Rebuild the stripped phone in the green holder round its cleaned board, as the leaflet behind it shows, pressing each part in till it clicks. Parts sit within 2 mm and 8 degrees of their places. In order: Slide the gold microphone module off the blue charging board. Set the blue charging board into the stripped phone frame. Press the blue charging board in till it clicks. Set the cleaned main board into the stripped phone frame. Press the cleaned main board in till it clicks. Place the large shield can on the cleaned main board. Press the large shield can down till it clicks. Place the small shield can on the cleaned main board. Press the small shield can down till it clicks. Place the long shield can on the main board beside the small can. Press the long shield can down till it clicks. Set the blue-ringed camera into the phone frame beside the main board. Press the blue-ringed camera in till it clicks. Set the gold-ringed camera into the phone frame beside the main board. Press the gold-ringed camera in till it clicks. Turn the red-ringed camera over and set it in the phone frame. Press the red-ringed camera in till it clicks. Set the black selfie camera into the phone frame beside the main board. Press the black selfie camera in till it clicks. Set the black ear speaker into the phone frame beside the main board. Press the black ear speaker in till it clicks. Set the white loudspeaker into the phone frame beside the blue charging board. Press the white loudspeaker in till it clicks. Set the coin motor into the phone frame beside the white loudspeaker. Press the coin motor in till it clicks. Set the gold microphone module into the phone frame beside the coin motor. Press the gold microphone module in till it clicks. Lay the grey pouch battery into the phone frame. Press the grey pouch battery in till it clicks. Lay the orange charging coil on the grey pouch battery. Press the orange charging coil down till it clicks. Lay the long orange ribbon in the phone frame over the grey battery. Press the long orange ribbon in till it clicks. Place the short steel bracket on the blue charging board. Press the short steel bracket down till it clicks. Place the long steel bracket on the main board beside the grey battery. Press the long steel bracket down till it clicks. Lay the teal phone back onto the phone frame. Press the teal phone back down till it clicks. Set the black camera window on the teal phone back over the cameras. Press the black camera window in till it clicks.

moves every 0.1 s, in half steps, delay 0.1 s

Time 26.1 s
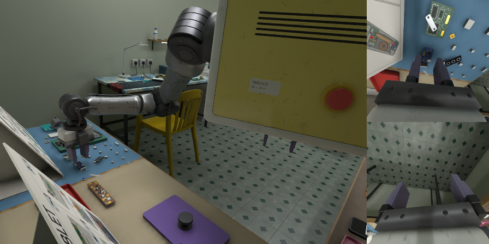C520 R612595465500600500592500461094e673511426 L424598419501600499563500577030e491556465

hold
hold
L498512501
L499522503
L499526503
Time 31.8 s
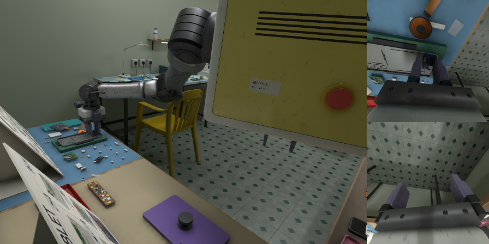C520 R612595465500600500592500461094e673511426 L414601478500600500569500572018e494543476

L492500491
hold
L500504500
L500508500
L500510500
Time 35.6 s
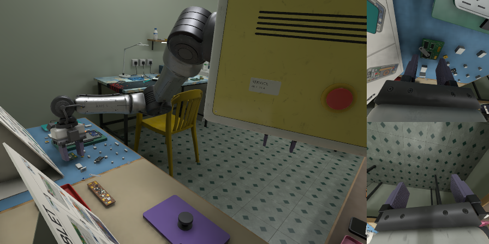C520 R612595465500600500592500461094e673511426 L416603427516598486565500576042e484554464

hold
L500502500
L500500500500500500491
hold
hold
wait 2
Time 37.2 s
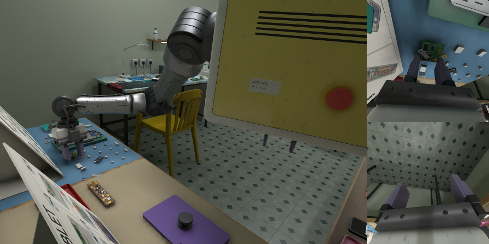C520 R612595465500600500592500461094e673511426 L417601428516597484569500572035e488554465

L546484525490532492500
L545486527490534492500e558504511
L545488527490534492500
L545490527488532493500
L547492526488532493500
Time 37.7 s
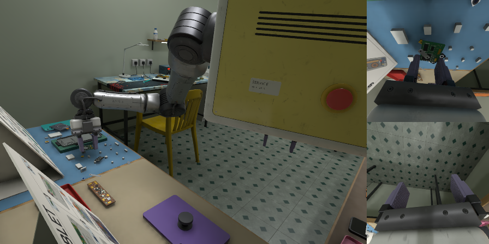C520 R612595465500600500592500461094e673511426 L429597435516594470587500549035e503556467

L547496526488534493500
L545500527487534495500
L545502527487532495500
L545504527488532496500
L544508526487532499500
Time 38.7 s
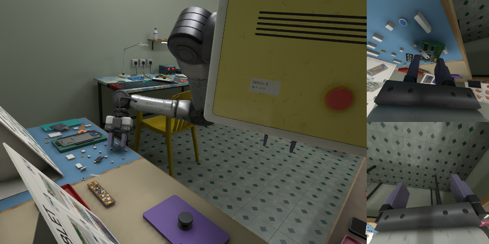C520 R612595465500600500592500461094e673511426 L449600447501585448600500502035e529560461

L498494504476500500500
L499488506470500499500
L500488507468500500500
L500490507468500500500
L501490509468500500500e488492511
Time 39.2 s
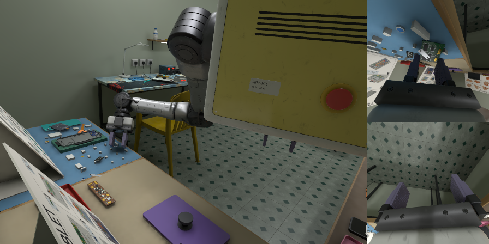C520 R612595465500600500592500461094e673511426 L449599448501571430600500502035e527561460

L500490510468500500500e487484521
L500490510470500499500e485488517
L500492510468500500500e485490513
L500492507470500499500e483488514
L500496507483500500500e489490512
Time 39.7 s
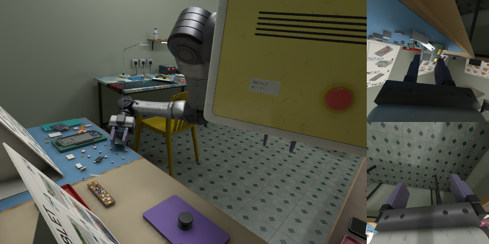C520 R612595465500600500592500461094e673511426 L449596451502548412600500502035e523558465

hold
L500500500498500501500
L501500497500500500500
L499500491504500499500
L499502484507500500500
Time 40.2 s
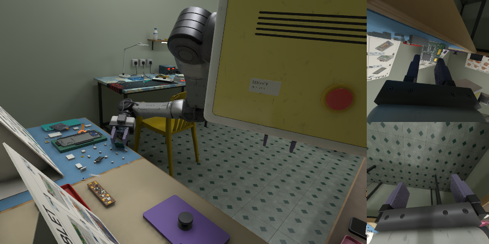C520 R612595465500600500592500461094e673511426 L449596451502544410600500502035e523558465

L501502480510500500500
L503504479509500499500
L501502480509500499500
L499500481508500502500
L499490488506500501500
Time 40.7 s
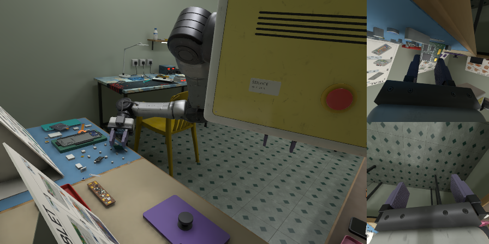C520 R612595465500600500592500461094e673511426 L449596446502551414600500502035e526558464

L502480496
L501482502
hold
hold
hold
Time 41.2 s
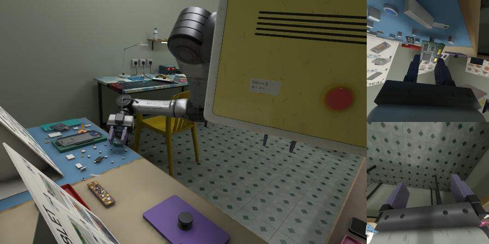C520 R612595465500600500592500461094e673511426 L449593445502553415600500502035e526557465

L496486501503498501500
L485472503507494500500
L454472507521480503500
L424482513535464505500
L405490514542458508500
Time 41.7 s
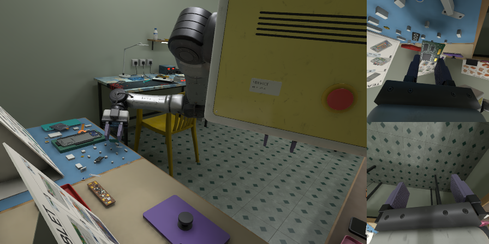C520 R612595465500600500592500461094e673511426 L440589446512564424599501516035e515553471

L404496515544456511500
L408506514543456514500
L409516516541456518500
L405524516540456524500
L406530515538458525500
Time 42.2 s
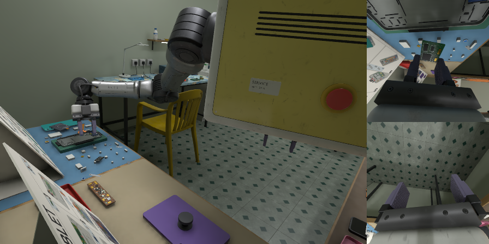C520 R612595465500600500592500461094e673511426 L415591450524589461584501554035e485542474

L421530512532464522500
L439526510523472520500
L461518507516480516500
L476512504510488510500
L489506502
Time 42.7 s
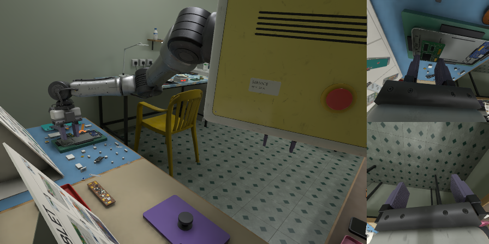C520 R612595465500600500592500461094e673511426 L401597453516598485569500572035e473539471

hold
hold
hold
L500500500
L500504500
L500512500
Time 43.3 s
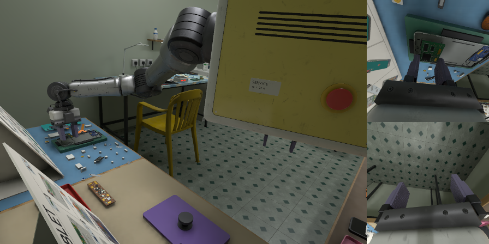C520 R612595465500600500592500461094e673511426 L400597453515598485569500572035e473539471

L500518500e496500498
L500518500
L498512501
L500508500
L500506500
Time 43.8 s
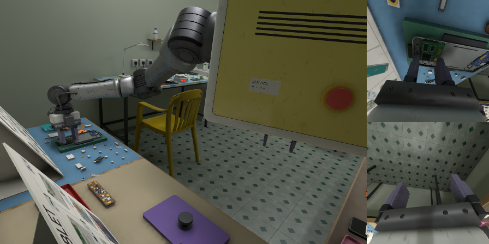C520 R612595465500600500592500461094e673511426 L400601453515598485569500572035e472540470

L500504500
L500504500500500500503
hold
L500500500
L500494500
L500492500
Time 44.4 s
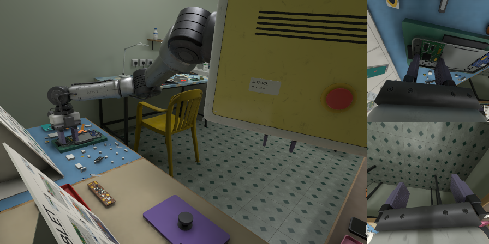C520 R612595465500600500592500461094e673511426 L400601453515598485569500572038e472539470

L500494500
hold
hold
hold
hold
L490502510508500509462
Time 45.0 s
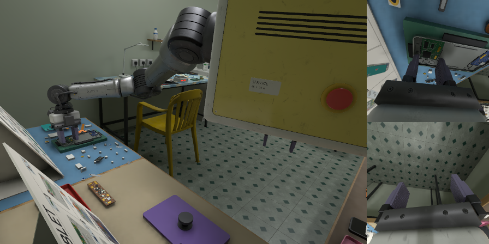C520 R612595465500600500592500461094e673511426 L400600453515598485569500572038e473539471

L479504519517500518500
L477504523521500520500
L479502522518500519500
L485502513512500514500
hold
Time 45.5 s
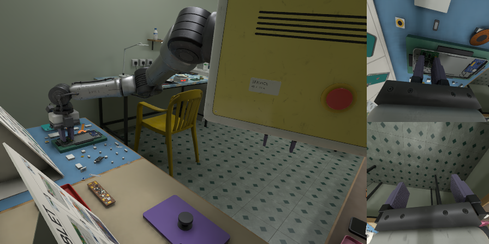C520 R612595465500600500592500461094e673511426 L395601458500600499569500572010e474538472

L500506500
L500510500
L500512500
L500512500
L500516500
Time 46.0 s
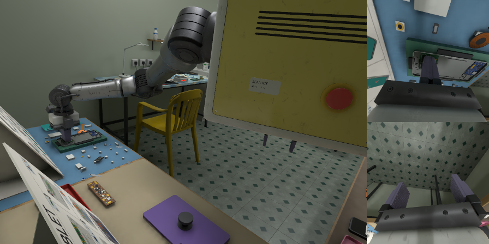C520 R612595465500600500592500461094e673511426 L395602458500600500569500572000e474539471

L500520500
L500520500
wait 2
L500508500
L501498502500498500526
L505486511500490500500
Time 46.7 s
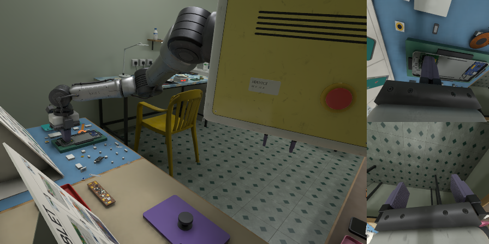C520 R612595465500600500592500461094e673511426 L395602458500600500569500572000e474539471

L510476525500478500500
L515476548500458500500
L522480565500440500500
L527486576500432500500
L528490577500432500500e526462528
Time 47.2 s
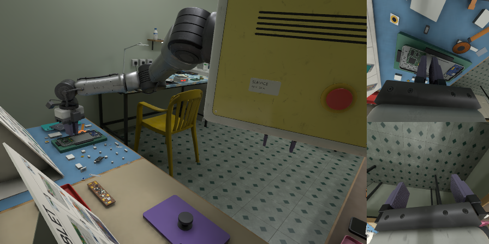C520 R612595465500600500592500461094e673511426 L399597468500600500540500592019e479532478

L527496576500432500500e523466523
L526502574500430500500e520474518
L528510573500430500500
L528514573500432500500
L524514564500442500500
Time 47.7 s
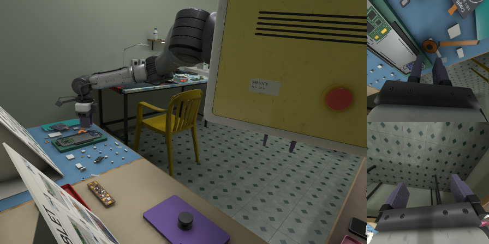C520 R612595465500600500592500461094e673511426 L406597488500600500479500598026e484526482

L517514549500454500500
L510516529500470500500
L505516514501486502500
L503510505
hold
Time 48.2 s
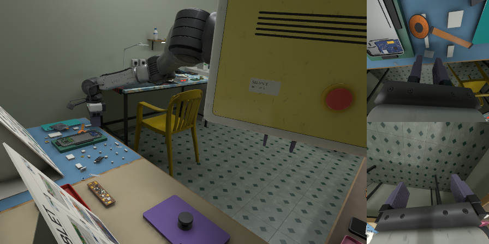C520 R612595465500600500592500461094e673511426 L409601498500600500451500587026e485527482

hold
hold
L500510500
L500518500
L499522498
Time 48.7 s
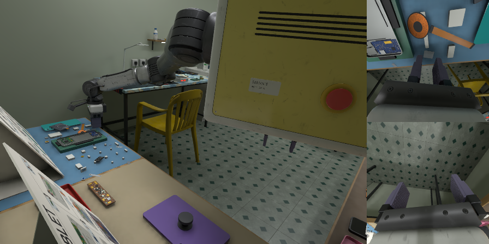C520 R612595465500600500592500461094e673511426 L410603498500600500451500587026e484528481

L497518499500498500500
L498514501
L500510500
L500508500
L500506500500500500497
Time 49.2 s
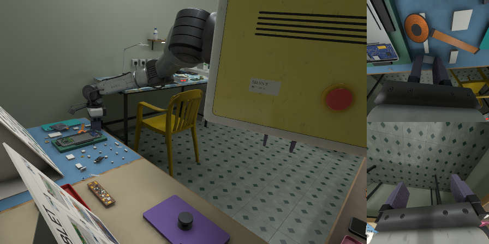C520 R612595465500600500592500461094e673511426 L409606498500600500450500587026e483530480

L500504500
hold
hold
L501504497500502500500
L501504497500512500500
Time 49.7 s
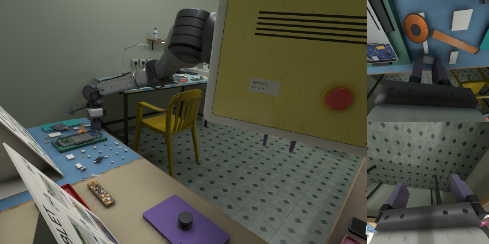C520 R612595465500600500592500461094e673511426 L409606498500600500451500587023e483530480

L501504497500524500500
L502504496500534500500e500500500
L501504494500540500500
L502504496500538500500
L501504497500530500500
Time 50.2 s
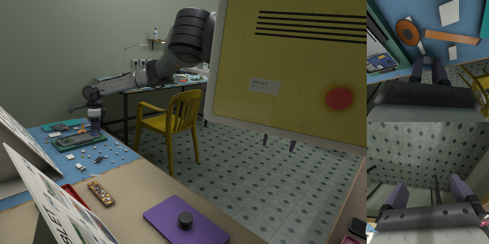C520 R612595465500600500592500461094e673511426 L409606497500600500477500597023e484530480

L501504502500518500500
L500504507
L500504517
L499504523
L497504531
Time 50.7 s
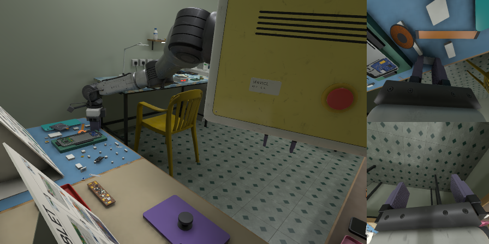C520 R612595465500600500592500461094e673511426 L409606498500600499485501599022e483531479

L498504533
L497504528
L499504520
L499504520
L500504524
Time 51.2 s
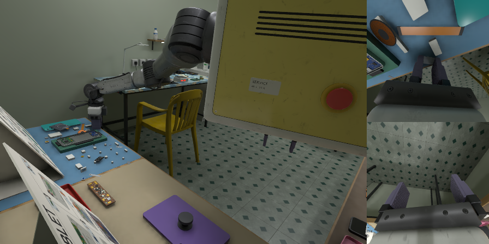C520 R612595465500600500592500461094e673511426 L408606504500600499485501599022e480531478

L497504531
L497504528
L501506519
L502506513500498500500
L502504513502486499500
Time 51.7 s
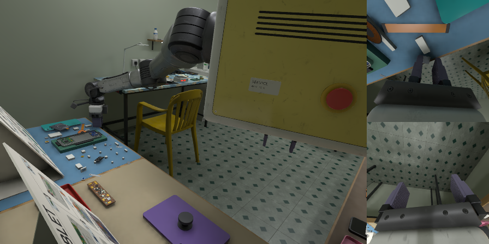C520 R612595465500600500592500461094e673511426 L407606510500600499484501599024e476531477

L500506510503472501500
L499506503503458501500
L499506503502450499500
L502506503502444499500
L502506503500444500500e493494500
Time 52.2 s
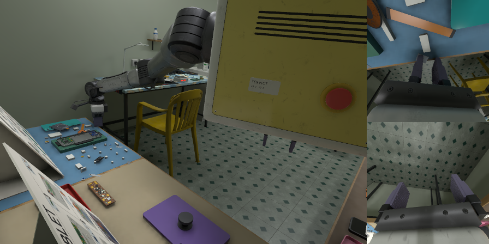C520 R612595465500600500592500461094e673511426 L407606511500600500450500586023e475531476

L502506503500452500500
L504506502502462499500
L504506502502478499500
L506506501502492499505
hold
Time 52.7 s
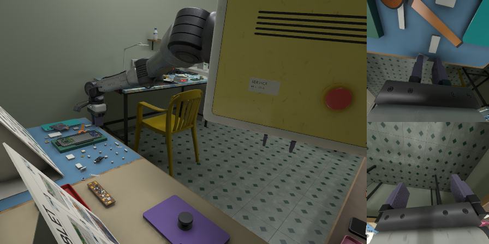C520 R612595465500600500592500461094e673511426 L406606512500600499428500570023e473530476

hold
hold
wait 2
L504502499
L504496499502498499534
L504476499
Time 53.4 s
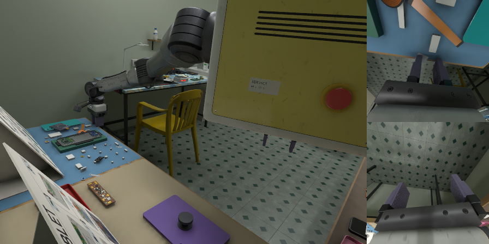C520 R612595465500600500592500461094e673511426 L407606512500600500428500570028e474530477

L500456500
L498462501
hold
hold
hold
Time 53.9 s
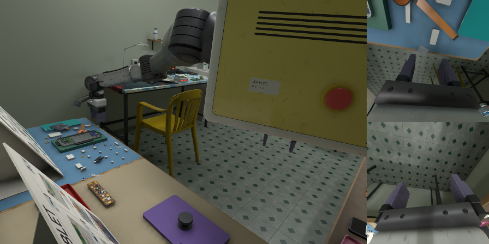C520 R612595465500600500592500461094e673511426 L407600512500600500428500569061e477526479

L498500501
hold
hold
hold
L500500493500520500464
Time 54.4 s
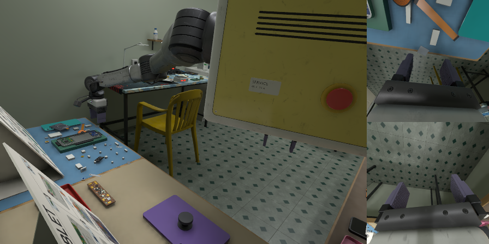C520 R612595465500600500592500461094e673511426 L407600512500600500428500569062e476526479

L502502484500538500500
L501504480500544500500e509502503
L502506482498540501500e509500503
L501506487500530500500
L502504492500518500500
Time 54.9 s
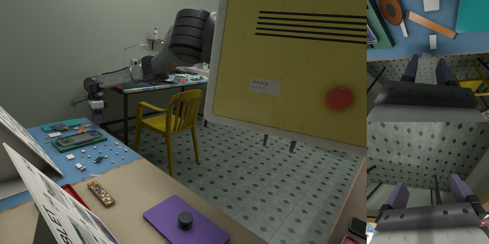C520 R612595465500600500592500461094e673511426 L407601508500600500454500589033e479527480

L499502496500508500500
hold
hold
L500500500
L500502500
L500510500
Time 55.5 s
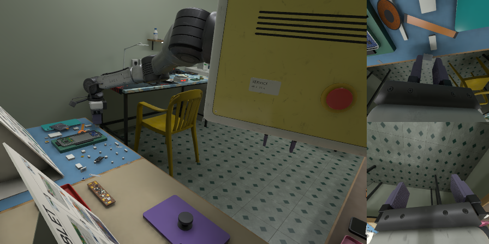C520 R612595465500600500592500461094e673511426 L407601507500600500457500590026e479527480

L500518500
L499520498
L499518498
L500514500
L501510502
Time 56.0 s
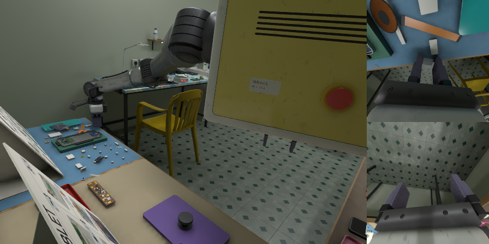C520 R612595465500600500592500461094e673511426 L407606507500600500457500590026e477530478

L500508500
L500506500500500500497
hold
hold
hold
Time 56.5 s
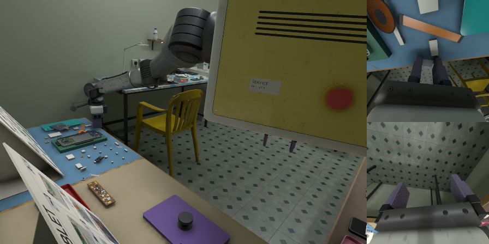C520 R612595465500600500592500461094e673511426 L407606507500600500457500590023e477530478

hold
L498504501500504500500
L496504505500506500500
L496504508
L493504512500500500500
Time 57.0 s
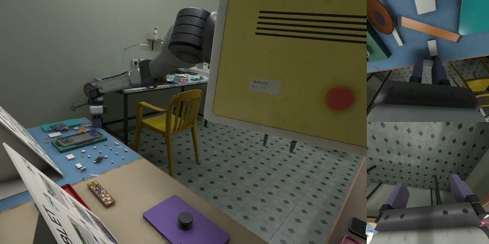C520 R612595465500600500592500461094e673511426 L407606508500600500459500591022e476530477

L493504512500490500500
L497504507500476500500
L499504503500464500500
L500504500500456500500
L499504498500458500500
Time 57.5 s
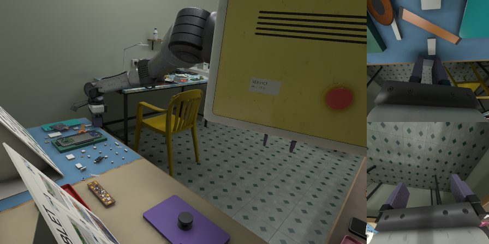C520 R612595466500600500592500461094e673511426 L407606510500600500440500580023e475530477

L498504494500466500500
L500504493500480500500
L500504493500494500506
L501504497500500500500
L501504497
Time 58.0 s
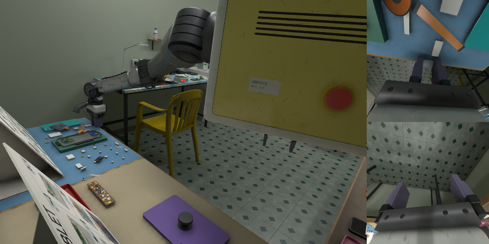C520 R612595466500600500592500461094e673511426 L406606510500600500428500569023e475530477

hold
hold
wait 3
L502502496
L503498498
L510498508
